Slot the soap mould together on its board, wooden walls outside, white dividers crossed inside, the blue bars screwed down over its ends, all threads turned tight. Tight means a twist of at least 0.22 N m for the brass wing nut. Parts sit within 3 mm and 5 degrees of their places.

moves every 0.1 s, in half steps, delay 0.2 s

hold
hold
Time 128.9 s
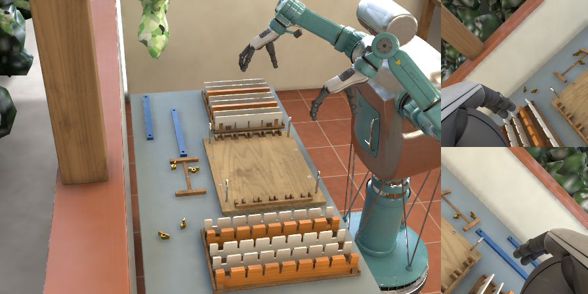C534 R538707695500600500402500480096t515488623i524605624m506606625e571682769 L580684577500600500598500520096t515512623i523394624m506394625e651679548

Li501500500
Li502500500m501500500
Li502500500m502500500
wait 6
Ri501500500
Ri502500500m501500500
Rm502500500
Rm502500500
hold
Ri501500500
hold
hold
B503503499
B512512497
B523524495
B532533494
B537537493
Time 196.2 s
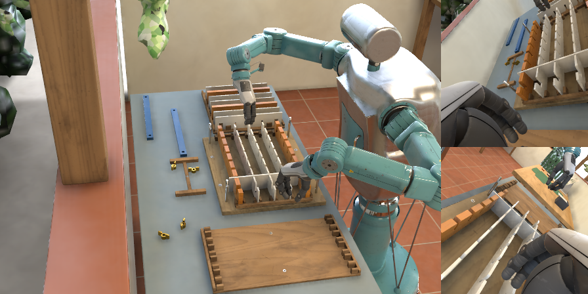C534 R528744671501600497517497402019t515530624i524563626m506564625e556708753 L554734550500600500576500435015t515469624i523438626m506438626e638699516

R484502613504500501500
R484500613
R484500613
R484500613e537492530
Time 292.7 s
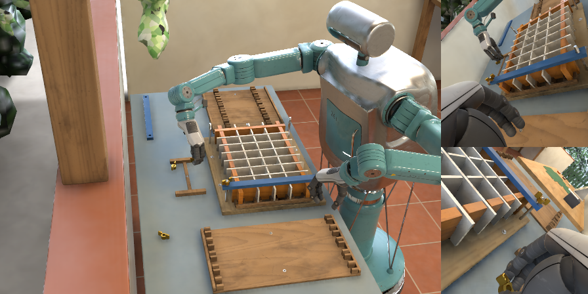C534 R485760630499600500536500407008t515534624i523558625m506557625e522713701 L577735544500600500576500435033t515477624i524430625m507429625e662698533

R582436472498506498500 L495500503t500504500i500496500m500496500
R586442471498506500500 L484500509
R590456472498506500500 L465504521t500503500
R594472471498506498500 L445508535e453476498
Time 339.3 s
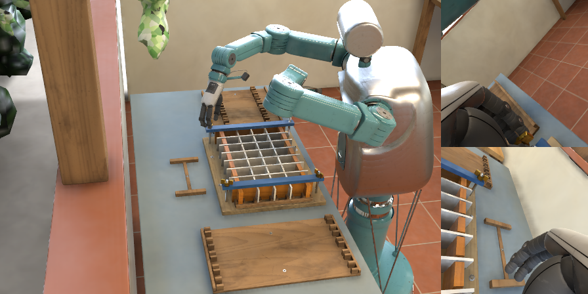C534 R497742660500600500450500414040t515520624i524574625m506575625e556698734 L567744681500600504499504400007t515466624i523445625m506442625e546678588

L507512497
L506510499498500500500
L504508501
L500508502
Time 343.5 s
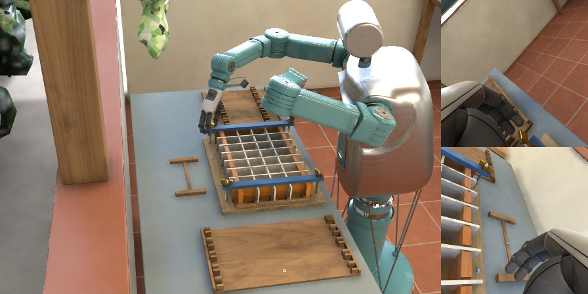C534 R495749659500600500450500414046t515513625i524574625m506575625e554703730 L565750683500600500500500400040t520481624i524426625m506425625e545681593

R466500527t499508499 L510500541t495497500
R480500539t496506499 L527500534
R498502547t495502500e507496534 L539500517t498493499
R515502544t494499500e510492549 L543500499t502492499
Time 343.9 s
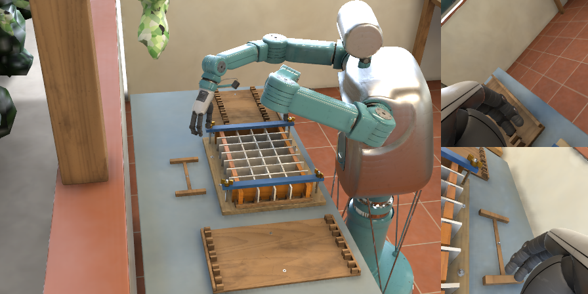C534 R488750660500600500450500414037t520522624i524574625m506575625e554704727 L564750691500600500500500400046t513487625i524426625m506425625e545680601

R533502529t495495500 L539500478t505493500
R543502511t497493501 L530502463t509497501
R541500488t499493501 L507502457t509501501
R533502470t501494501 L487502456t507505501
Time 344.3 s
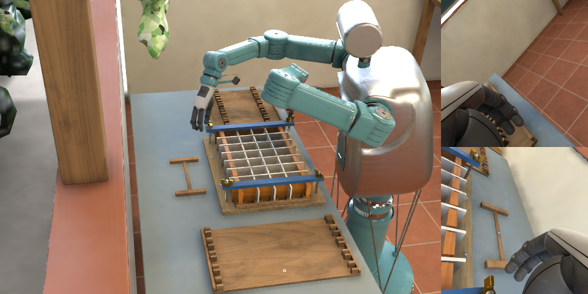C534 R491750667500600500449500414035t513524623i524574625m506575625e556703737 L571750690500600500499500400034t510475623i524426625m506425625e545679600

R515502460t503496501 L467502471t503506501e500496461
R495500456t505498500 L460502487t500507501
R477500464t505501500 L459500510t498506500
R462500478t504504500 L466500527t496505500
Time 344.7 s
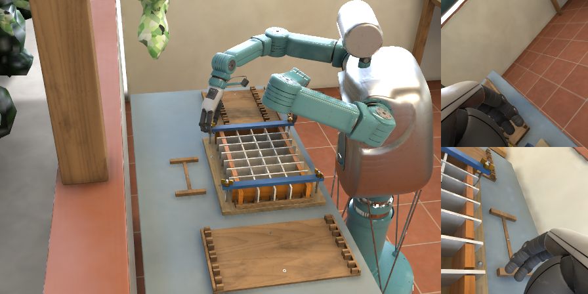C534 R497750662500600500450500414043t511516624i524574625m506575625e556702736 L569750683500600500499500400035t520476624i524426625m506425625e545679594

R457500499t503507500 L483500539t495503500
R459502518t500508500 L501500543t494499500
R472502535t497507499 L523500536t495496500
R489502545 L536500524t497494499
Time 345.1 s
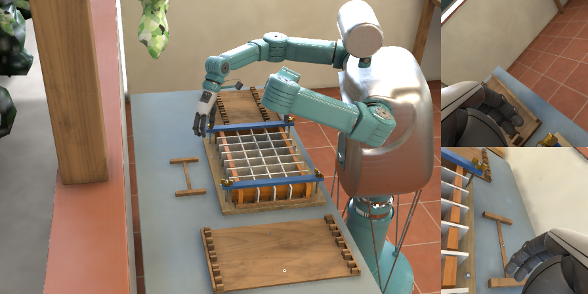C534 R490750658500600500450500414043t520516625i524574625m506575625e554704726 L563750688500600500500500400046t517487625i524426625m506425625e545680598

R508502547t494501499 L542502505t500493499
R527502538t494497500e513492556 L542502484t504493500e506486499
R539502520t496494501 L534500466t508495501e502488482
R545502499t498493501 L517502457t510499501e499494467
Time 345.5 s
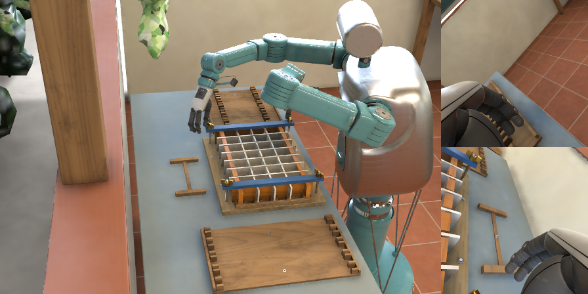C534 R488750664500600500450500414033t517526623i524574625m506575625e554704730 L568750692500600500499500400042t507483623i524426625m506425625e545680602

R536502477t501493501e507494516 L493504456t508504501e499498457
R522502464 L473504464t505506501
R503500458t504497501 L461502482t502507501
R486500460t505500501 L457500501t499507501
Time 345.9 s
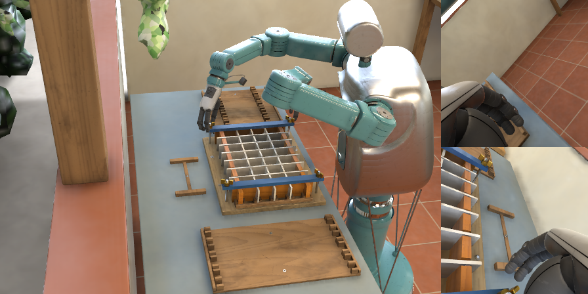C534 R496750665499600500450500414040t511519624i524574625m506575625e557702738 L571750685500600500499500400033t517474624i524426625m506425625e546678597

R473500472t505503500 L466500517t496506500
R466500487t504506500 L476502528t494503500
R467500501t502508499 L491502531t494500500
R471500510t499508499 L502500529t494497500
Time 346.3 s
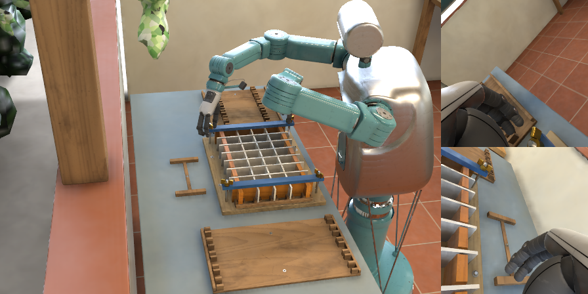C534 R493750658500600500450500414046t516513625i524574625m506575625e554703728 L563750685500600500500500400044t520485625i524426625m506425625e545680595

R478500516t497508499 L510498522t496495499
R484500519t494507499 L513500517t497492499e504494521
R489500522t491505499 L512500513t499490499e503492513
R492500521t489503500 L510498510t502487499
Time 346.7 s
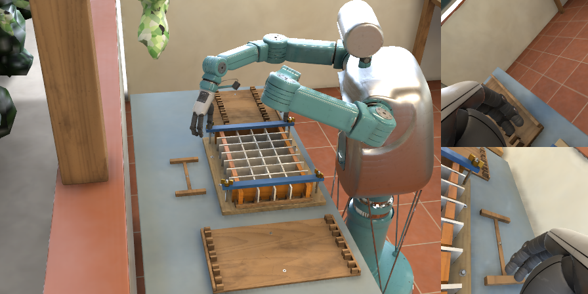C534 R489750658500600500450500414041t522518624i524574625m506575625e554704726 L564751689500600499500499400048t514489625i524426625m506425625e545680599

Rt488501500 Lt504485499
R491502514t486499500 Lt506484499
Rt484498500 L505500507t507482499
Rt482497499 Lt508481498
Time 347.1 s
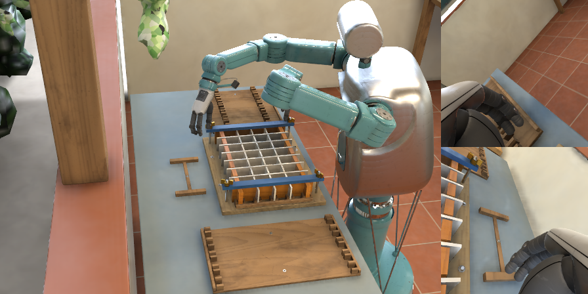C534 R489750660500600500449500414035t524524624i524574625m506575625e554704727 L565751690500600499500499400049t510489624i524426625m506425625e546679601

Rt480496499 Lt509480498
R491502514t480496499 Lt509480498
Rt479496498 Lt510479497
Rt479495498 Lt510478497
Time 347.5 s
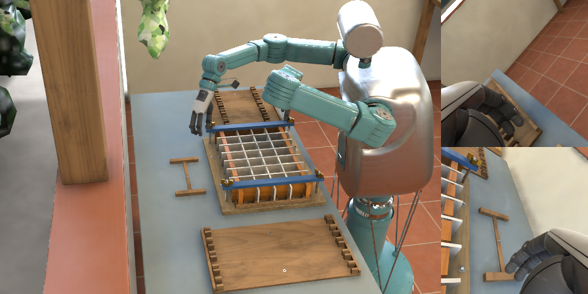C534 R489750660500600500449500414036t522523624i524574625m506575625e554704727 L565751690499600499499499400046t510487624i524426625m506425625e546679601

Rt478495498 Lt511478497
Rt478494498 Lt511478496
Rt478494498 Lt511478496
Rt478494497 Lt511477496
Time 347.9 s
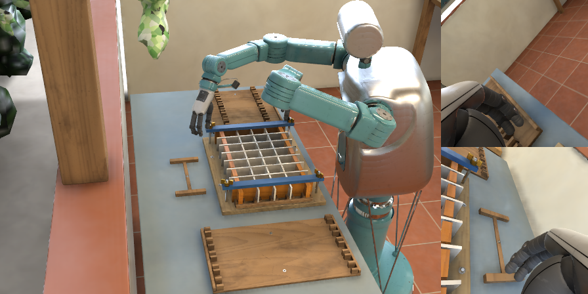C534 R489750659501600500449500414037t519522624i524574625m506575625e554704727 L565751690499600499499499400044t512484624i524426625m506425625e545679601

Rt478494497 Lt512477496
Rt478493497
Rt477493497 Lt512477495
L508498512t512477495
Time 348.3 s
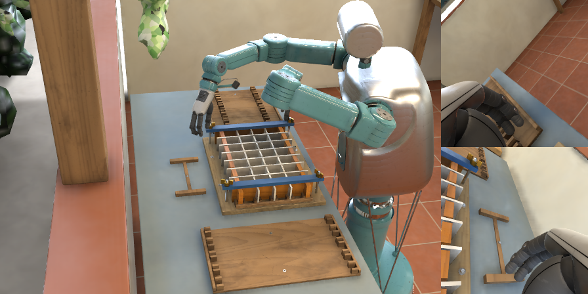C534 R489750659501600500449500414038t517522624i524574625m506575625e554704727 L564751690499600499499499400042t513483624i524426625m506425625e545679600

R487500522t477492497 L508494512
R487494522 L508490512t512477495
R489488522t478491497 L508484512
R491484523 L510478512t512477494
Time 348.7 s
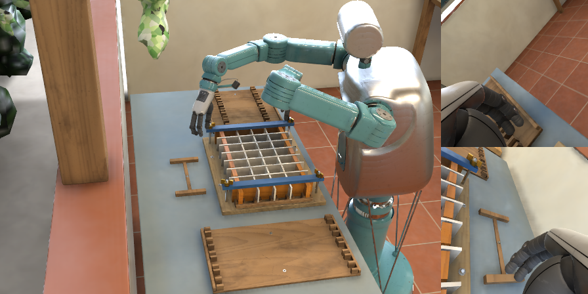C534 R489750659501600500449500414038t515522624i524574625m506575625e554704727 L564751690499600499499499400041t514482624i524426625m506425625e545679600

R493474525t480489497 L510472510
R502472521t495490500 L511468504t512480495
R516464522t514502503 L500466482500496500500t504497499
R525460538500498500500t518506503e512474550 L484460460500492500500t493515504
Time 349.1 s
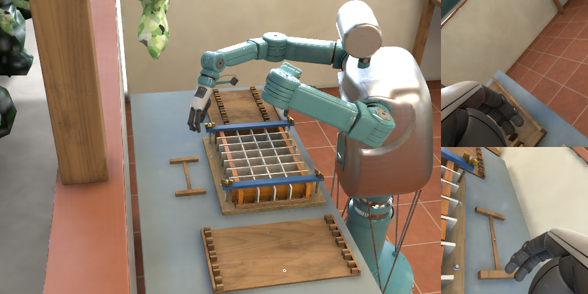C534 R487746663500600500449500414045t495514621i524574625m506575625e554702728 L565746691500600500499500400023t523464621i524426625m506425625e546677600

R537464565500496500500t514506501e524474579 L476464438500488500500t491519504
R552472585500494498500 L472470420500484500500t493515503e517482410
R558480592500494498500t503501500 L465480407500482498500e522490394
R559486596500494498500 L462488400498482500500
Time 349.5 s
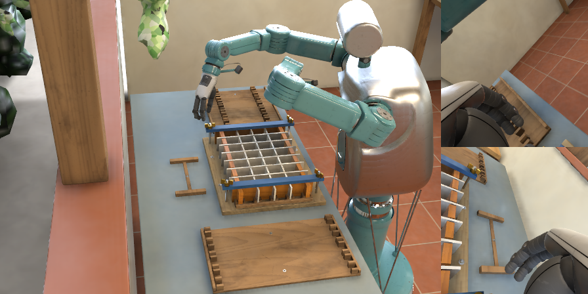C534 R492739670499600500450500413041t512518624i524574625m506575625e557698738 L562740684500600500504500400032t519473623i524426625m506425625e548674590

R559488598500494498500 L462492398498482500500t499501500
R560490601500494498500 L462492398498482500500
R561490599500494498500 L461492396498482500500e547524393
R561490599500494498500 L463492396498482500500e555522403
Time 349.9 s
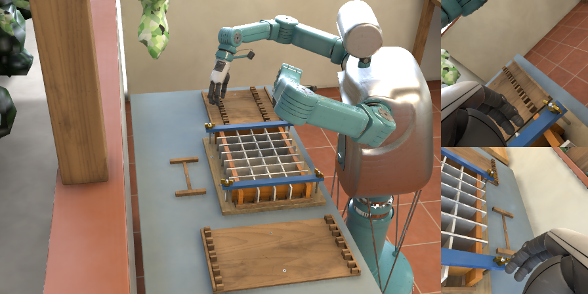C534 R505735690499600500454500411040t515519624i524574625m506575625e567698759 L555736663500600501517501401040t516480624i524426625m506425625e553674568

R561488599500494498500 L462492398498482500500e560526410
R561488599500494498500 L460492398498482500500e562534419
R559488598500494498500 L460492398498482500500e565538426
R559484598500494498500 L460490398498482500500e567536433
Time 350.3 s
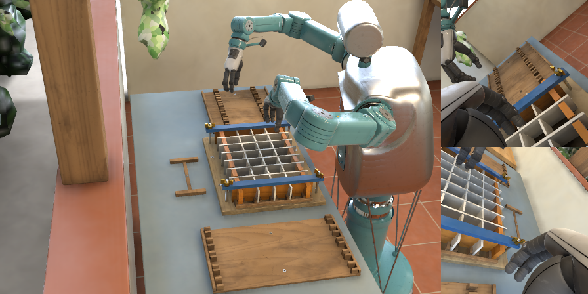C534 R517733711499600500458500409040t515519624i524574625m506575625e582699774 L547734641500600501530501405040t515480624i524426625m506425625e564679547

R561484599500494498500 L462488398498482500500
R560484601500494498500 L463488396498482500500
R556488594500494498500 L460488398498482500500
R550488584 L460488398498482500500
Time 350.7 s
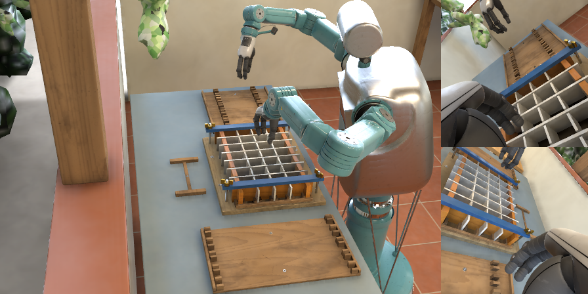C534 R530730731499600500461500408040t515519624i524574625m506575625e598700784 L539732620500600501542501409040t515480624i524426625m506425625e579688532

R539490566500496498500 L460488398498482500500
R525494544 L460488398498482500500
R513498523 L463488404498484500500
L467490415498486500500
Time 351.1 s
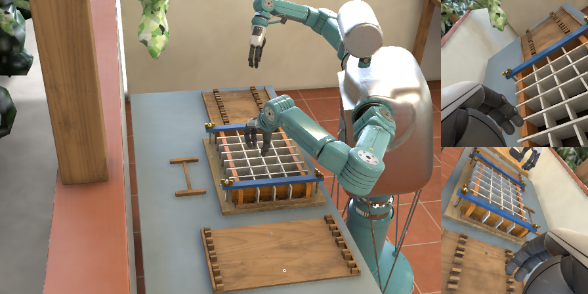C534 R541727749499600500465500407040t515519624i524574625m506575625e611702789 L531729598500600501554501416040t515480624i524426625m506425625e590695525

L475492435498488500500
L482494457500492502500
L492496478500496502500
hold
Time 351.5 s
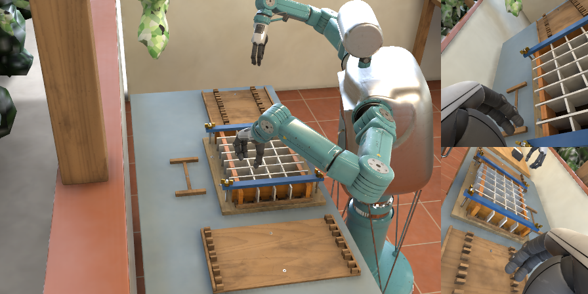C534 R542727752500600500465500406040t515519624i524574625m506575625e613702789 L524727581501600501562500422040t515480624i524426625m506425625e595699523

L498500500
hold
hold
hold
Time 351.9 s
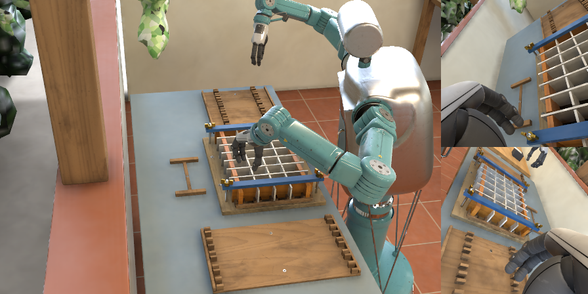C534 R542727752500600500465500406040t515519624i524574625m506575625e613702789 L523727578500600500564501423040t515480624i524426625m506425625e596699523

hold
hold
hold
hold
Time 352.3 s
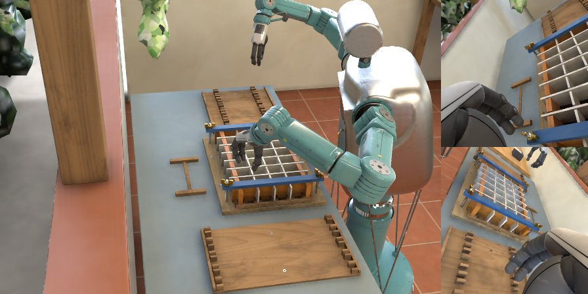C534 R542727752500600500465500406040t515519624i524574625m506575625e613702789 L523727578500600500564500423040t515480624i524426625m506425625e595699523

hold
hold
hold
hold
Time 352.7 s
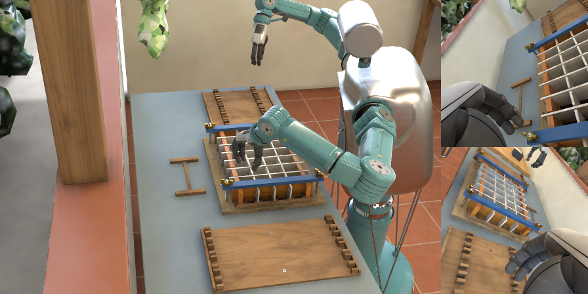C534 R542727752500600500465500406040t515519624i524574625m506575625e613702789 L523727578500600500563500423040t515480624i524426625m506425625e595699523

done
